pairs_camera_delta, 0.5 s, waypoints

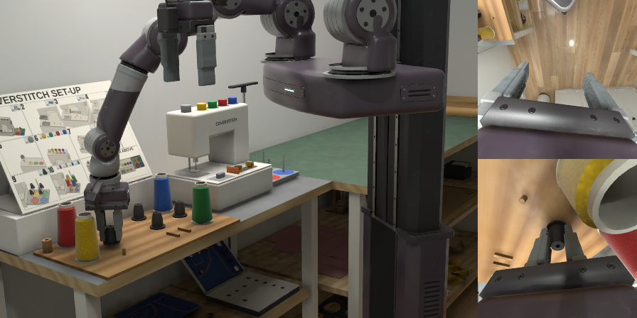R -298 175 1494, 2 93 36, -100 3 -3, 26. L -85 -140 1084, 3 97 22, 63 15 -76, 94. Base. Camera 537, -3 -97 -23

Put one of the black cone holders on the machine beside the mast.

R: position x=+103 y=-105 z=+112 rotation rx=-8.8 ry=-21.0 rz=-7.0 grip=-25 | L: position x=+1 y=+0 z=+1 | base forward=+0 left=+0 turn_left=+0.0
